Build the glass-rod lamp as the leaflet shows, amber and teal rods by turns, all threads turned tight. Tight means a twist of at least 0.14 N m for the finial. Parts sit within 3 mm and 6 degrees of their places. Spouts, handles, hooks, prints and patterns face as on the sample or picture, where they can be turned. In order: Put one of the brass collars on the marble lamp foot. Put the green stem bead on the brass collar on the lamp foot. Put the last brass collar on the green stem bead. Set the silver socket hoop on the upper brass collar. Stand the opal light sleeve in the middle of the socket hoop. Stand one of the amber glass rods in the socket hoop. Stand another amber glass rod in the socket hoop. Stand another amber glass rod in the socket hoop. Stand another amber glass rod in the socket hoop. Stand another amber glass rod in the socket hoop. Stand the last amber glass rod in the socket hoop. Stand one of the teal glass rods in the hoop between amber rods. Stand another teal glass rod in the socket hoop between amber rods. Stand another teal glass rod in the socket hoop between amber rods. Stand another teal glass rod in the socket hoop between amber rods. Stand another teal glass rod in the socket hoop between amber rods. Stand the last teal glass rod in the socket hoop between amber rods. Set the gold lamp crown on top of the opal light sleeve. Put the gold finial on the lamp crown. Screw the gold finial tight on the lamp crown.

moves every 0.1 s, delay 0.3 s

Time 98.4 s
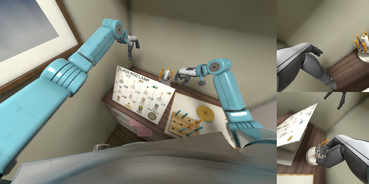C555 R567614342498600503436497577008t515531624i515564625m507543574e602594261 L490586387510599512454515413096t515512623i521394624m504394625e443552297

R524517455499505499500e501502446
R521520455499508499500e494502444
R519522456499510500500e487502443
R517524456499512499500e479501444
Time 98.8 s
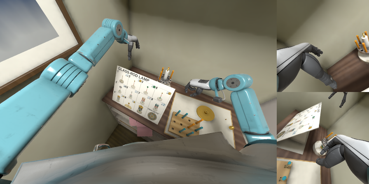C555 R578619323498600502440497580008t515531624i515564625m507543574e605595238 L490586387510599512454515413096t515512623i521394624m504394625e443552297

R514525456498515499500
R511526457498516499500
R509526461499515499500
R506522472499511499500
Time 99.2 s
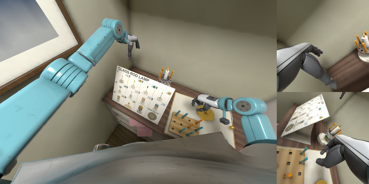C555 R586629304499600501456498590008t515531624i515564625m507543574e596595213 L490586387510599512454515413096t515512623i521394624m504394625e443552297

R502517484499507500500
R500510494
hold
hold
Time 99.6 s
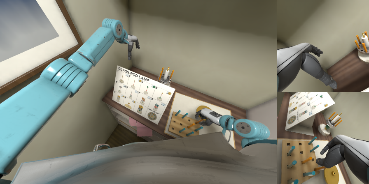C555 R588638291500600500472500596008t515531624i515564625m507543574e585593199 L490586387510599512454515413096t515512623i521394624m504394625e443552297

hold
R497506500
R495512499e497500498
R493518498e501497496
R493522498e499498497
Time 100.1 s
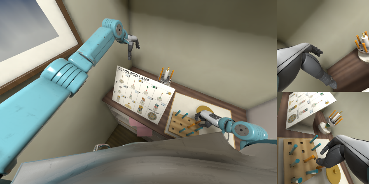C555 R588639291500600500472500596008t515531624i515564625m507543574e584594198 L490586387510599512454515413096t515512623i521394624m504394625e443552297

R495520498e496501499
R497514499t500503500i500498500e496502500
R499507500500502500500t500505500i501496500e499500499
R500502500500503500500e502498498
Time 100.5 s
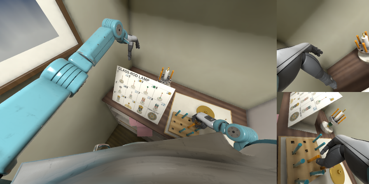C555 R586648290500600500472500596008t515531624i515564625m507543574e583593198 L490586387510599512454515413096t515512623i521394624m504394625e443552297

R500500500500503500500t500504500i501496500e503497498
R500499500500503500500t500504500i500496500e503497498
Rt500502499i500499499e502498498
R500500500t501507497i501493497m499501499
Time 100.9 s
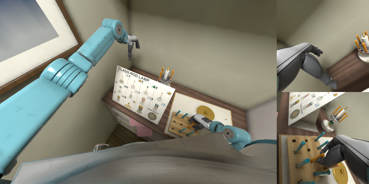C555 R585650290500600500475500597002t515535624i516561625m507543574e583593197 L490586387510599512454515413096t515512623i521394624m504394625e443552297

Rt501513495i502488495m500500497
Rt501514495i502486495
R500498500m500500497
R500491500m500500497
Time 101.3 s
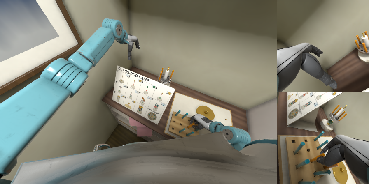C555 R585650290500600500477500597000t516536624i516559625m506544573e584592197 L490586387510599512454515413096t515512623i521394624m504394625e443552297

R500483500i502488496m500500497
R500475501m500500497
R501471504
R503472516500501500500m500500497
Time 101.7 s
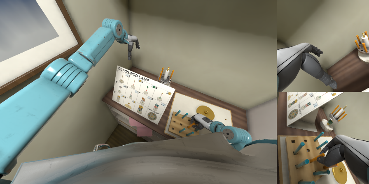C555 R585647290500600500477500597000t515537624i516558624m507544569e585592196 L490586387510599512454515413096t515512623i521394624m504394625e443552297

R506475530500502500500
R505479542500503500500m500500497
R502481549500503500500
R497483552501504500500e510517557
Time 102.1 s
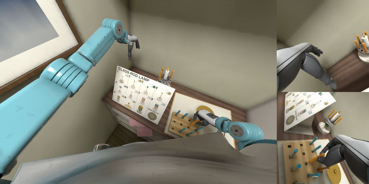C555 R586636295500600500478500598000t515537624i516558625m507544566e591593203 L490586387510599512454515413096t515512623i521394624m504394625e443552297

R493483552501504500500m500501499e504515558
R487484551501505500500
R483485551501505500500
R480485550501505500500
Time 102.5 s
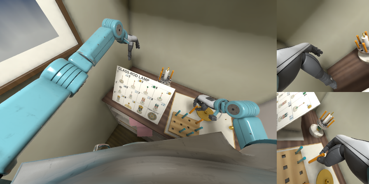C555 R586628316499600500483500599000t515537624i516558625m507544564e595600227 L490586387509599512454515413096t515512623i521394624m504394625e443552297

R478485549501506500500
R476486548501506500500
R474487548501505500500
R474488548501504500500
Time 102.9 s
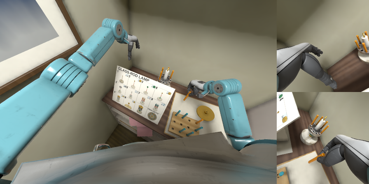C555 R579621338500600501491499600000t515537624i516558625m507545563e592602251 L490586387509599512454515413096t515512623i521394624m504394625e443552297

R475490547502504500500
R477493543501503500500
R480497537501503500500
R487502525
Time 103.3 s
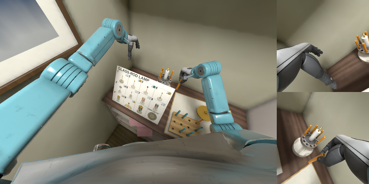C555 R568616358500600501499499600000t515537624i516558625m507545563e583599273 L490586387509599512454515413096t515512623i521394624m504394625e443552297

R494505512
R498504504
hold
hold
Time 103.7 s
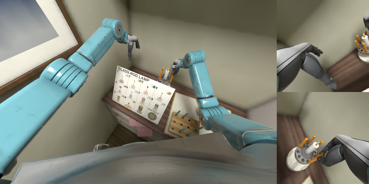C555 R561616372500600502502498600000t515537624i516559625m507545563e577595282 L490586387510599512454515413096t515512623i521394624m504394625e443552297

hold
hold
R501502499501500500500
R501505499501500501500
R501506499501500501500
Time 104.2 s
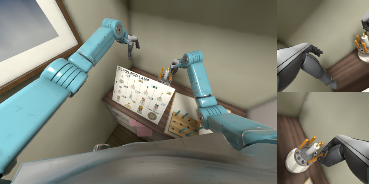C555 R560616373500600502502498600000t515537624i516558625m507545563e576596282 L490586387510599512454515413096t515512623i521394624m504394625e443552297

R500506498
R500505499501500500500
R500505500
R500506500
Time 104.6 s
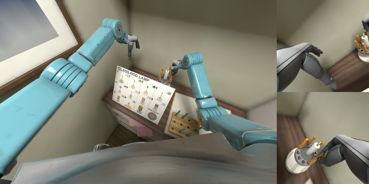C555 R561618372499600504502496600000t515537624i516558625m507545563e577597280 L490586387510599512454515413096t515512623i521394624m504394625e443552297

R500506500
R500506500
R500506500
R500506500
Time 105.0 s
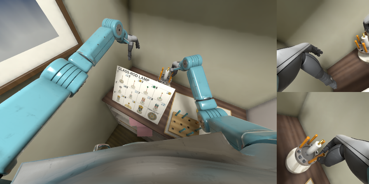C555 R561620372499600504502496600000t515537624i516558625m507545563e577597279 L490586387510599512454515413096t515512623i521394624m504394625e443552297

R500506500
R500505500t501511497i502490497
R500503500500501500500t500504499i501496499
R500501500500503500500t500499500i499500500
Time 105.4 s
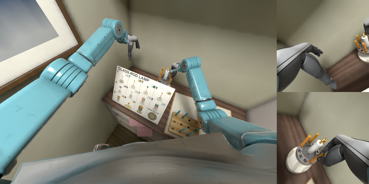C555 R561623372499600504502496600000t515537624i516558625m507545563e576598279 L490586387510599512454515413096t515512623i521394624m504394625e443552297

Rt500499500i499501500
Rt500499500
hold
hold
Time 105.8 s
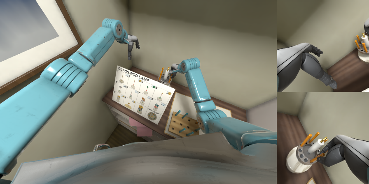C555 R560624372499600504505496600002t515535624i516560625m507545563e576598278 L490586387510599512454515413096t515512623i521394624m504394625e443552297

R500492500
R501483499i500500499
R504479495
R509480488499500500500t500499499i500501499
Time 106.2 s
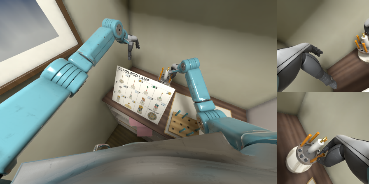C555 R560623372499600504505496600003t515535624i516560625m507545563e576598279 L490586387510599512454515413096t515512623i521394624m504394625e443552297

R518482477t501499499i500501500
R525484466499500500500
R530489460498500500500t500498501m500500502
R531493459t500497501i500501501m500497504e521506469
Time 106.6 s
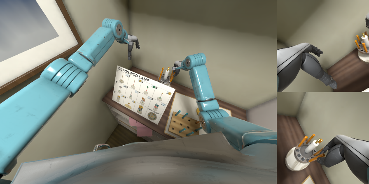C555 R565614367499600504505496600004t515534623i516561624m507545563e580598277 L490586387510599512454515413096t515512623i521394624m504394625e443552297

R532496459498500500500m500499507e519505466
R532499458t500498500m500500504
R532503457m500500503
R531507457498500499500m499500502
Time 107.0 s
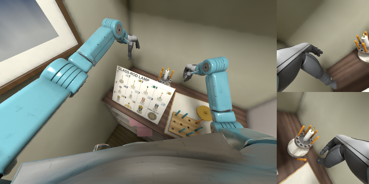C555 R578611349499600502505498600006t516532624i516563625m507543567e589600263 L490586387510599512454515413096t515512623i521394624m504394625e443552297

R530511459i499500500
R528515459m500500502
R525519458m500500502
R522522458m500500502
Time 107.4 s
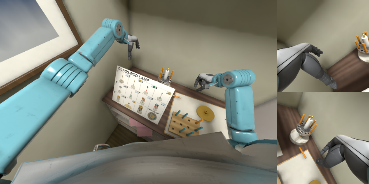C555 R591613331500600501505499600008t515530624i516563625m506543571e596601244 L490586387510599512454515413096t515512623i521394624m504394625e443552297

R519527459m500500502e485499452
R516530461m500501502
R512532462
R509533465
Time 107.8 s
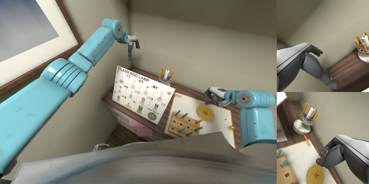C555 R601623313500600501505499600008t515530624i515563625m506543573e593601222 L490586387510599512454515413096t515512623i521394624m504394625e443552297

R505528475
R501521486
R500512494
hold
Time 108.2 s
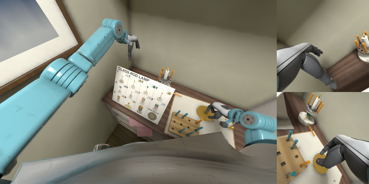C555 R605636299500600501505499600008t515530624i515563625m506544574e585598207 L490586387510599512454515413096t515512623i521394624m504394625e443552297

R500500500
hold
R499501501
R497506501
R494511500e499500498
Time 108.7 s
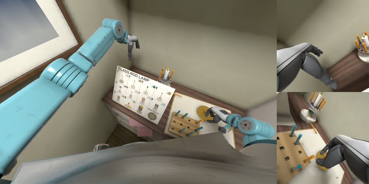C555 R605639297500600500505500600008t515530624i515563625m506544574e584598205 L490586387510599512454515413096t515512623i521394624m504394625e443552297

R492517500e502497496
R493521500e499499498
R495519500e496501500
R497514500t500501500i501497500
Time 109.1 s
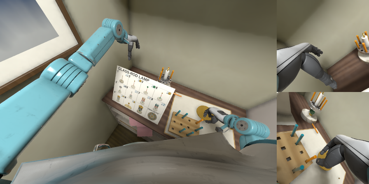C555 R603644297500600500505500600008t515530624i515563625m506544574e584597204 L490586387510599512454515413096t515512623i521394624m504394625e443552297

R499507500500499500500t500504500i501495500
R500503500500498500500i501495500
R500500500500497500500i500495500
R500500500500497500500t499503500i500495500
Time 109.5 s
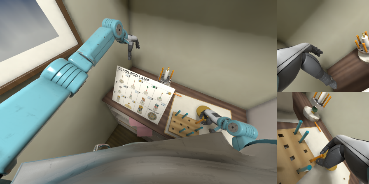C555 R602650297500600500504500600006t516532624i516561626m506544574e583598204 L490586387510599512454515413096t515512623i521394624m504394625e443552297

R500500500500498500500t500502499i500496498
Rt501509497i502491496m500500497
Rt502515495i503487494
Ri502487495m500500497
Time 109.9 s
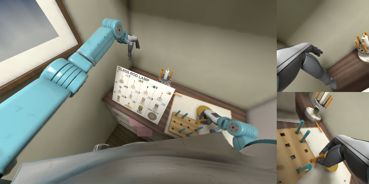C555 R602650297500600500500500600002t515533624i516557626m506544574e584597204 L490586387510599512454515413096t515512623i521394624m504394625e443552297

R500498501m500500497
R500492500m500500497
R500484500m500500497
R500477500m500500497
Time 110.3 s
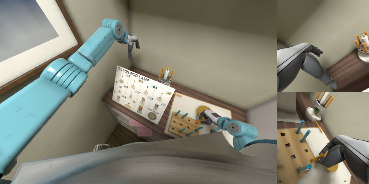C555 R602650297500600500500500600000t515535624i516556625m506544571e584597204 L490586387510599512454515413096t515512623i521394624m504394625e443552297

R499473502
R494473510m500500497
R487475520
R480477530500499500500m500500497
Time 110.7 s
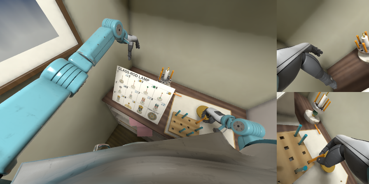C555 R602641297500600500500500600000t515535624i516556625m506544567e587596204 L490586387510599512454515413096t515512623i521394624m504394625e443552297

R476480537
R474482541500499501500
R473484542500498501500m500501499
R472486541500498500500e498511550
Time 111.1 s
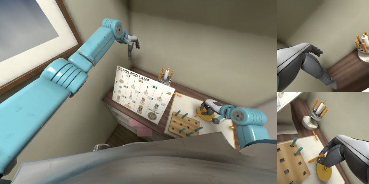C555 R594631309500600500499500600000t515535624i516556625m507544564e590600216 L490586387509599512454515413096t515512623i521394624m504394625e443552297

R472486541501498500500e494508550
R471486541501497500500e493504549
R471486541501495500500e493500549
R471487541501494500500e491497548
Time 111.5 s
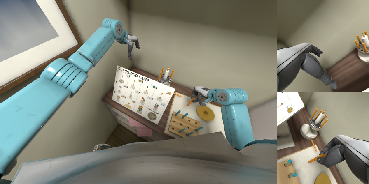C555 R582624327500600500497500600001t515535624i516556625m507545563e590604237 L490586387509599512454515413096t515512623i521394624m504394625e443552297

R471487540501493500500e489495546
R471487540501492501500
R470488540501491501500
R469491540501491501500
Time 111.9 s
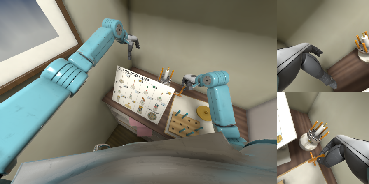C555 R569619345500600501488499599001t515535624i516556625m507545563e586603259 L490586387509599512454515413096t515512623i521394624m504394625e443552297

R468494539501491500500
R472497535501491500500
R477500528502493501500
R485504518501496501500
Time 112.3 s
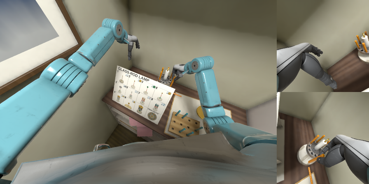C555 R556615362500600501475499597001t515535624i516556625m507545563e580598277 L490586387509599512454515413096t515512623i521394624m504394625e443552297

R493506508501498500500
R498505503501499500500
hold
hold
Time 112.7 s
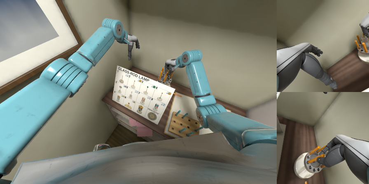C555 R549616371499600502468498595001t515535624i516556625m507545563e575595284 L490586387509599512454515413096t515512623i521394624m504394625e443552297

hold
R500501500
R500503500499500499500
R500505500498500499500
R500506501
R500506500
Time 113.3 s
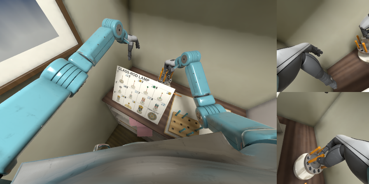C555 R549617371499600502468497595001t515535624i516556625m507545563e575595284 L490586387510599512454515413096t515512623i521394624m504394625e443552297

R500506500
R500505500
R500506500
R500506500
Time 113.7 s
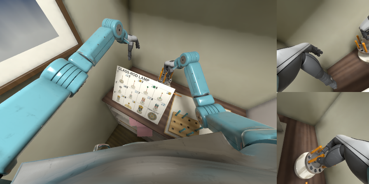C555 R549619371500600501468499595001t515535624i516556625m507545563e575595283 L490586387510599512454515413096t515512623i521394624m504394625e443552297

R500506500
R500505500
R500505500
R500505500t502511497i502491497
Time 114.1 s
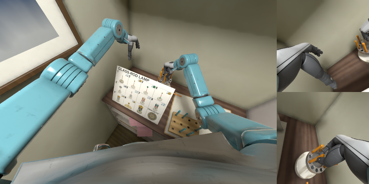C555 R549622371500600501468499595001t515535624i516556625m507545563e575596283 L490586387510599512454515413096t515512623i521394624m504394625e443552297

R500504500500501500500t501504499i501497499
R500501500500503500500t500499500i500501500
Rt500498500
Rt500498500i499501500
